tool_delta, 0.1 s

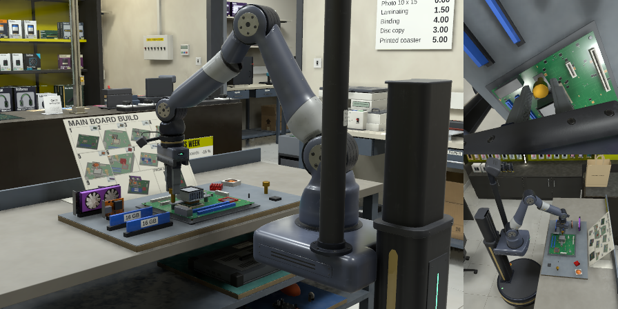R -165 375 1601, 0 100 0, -51 0 86, 31. Base. Camera 469, 0 17 99, 100 0 0

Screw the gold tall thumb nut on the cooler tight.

R500500500500500449500
